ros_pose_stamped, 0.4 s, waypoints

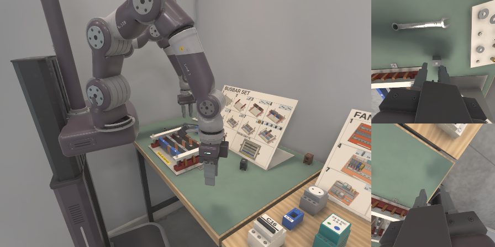R 295 -422 988, 0 0 -100, -64 -77 0, 36. L 463 172 961, 0 -1 -100, 99 -10 0, 29. Base. Camera 60 -855 1361, 33 87 -38, 93 -37 -6
right_pose: {position: {x: 0.2947, y: -0.4225, z: 0.9882}, orientation: {x: -0.940, y: 0.341, z: 0.001, w: 0.001}}
right_gripper: {position: 0.0360}
left_pose: {position: {x: 0.4625, y: 0.1724, z: 0.9611}, orientation: {x: 0.742, y: 0.671, z: -0.004, w: 0.001}}
left_gripper: {position: 0.0295}
base: {forward: 0.0000, left: 0.0000, turn_left: 0.000}

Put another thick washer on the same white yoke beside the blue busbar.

right_pose: {position: {x: 0.2939, y: -0.4223, z: 0.9885}, orientation: {x: -0.940, y: 0.341, z: 0.001, w: 0.001}}
left_pose: {position: {x: 0.5399, y: 0.2786, z: 0.9386}, orientation: {x: 0.561, y: 0.828, z: 0.000, w: 0.001}}
base: {forward: -0.0001, left: -0.0002, turn_left: 0.000}
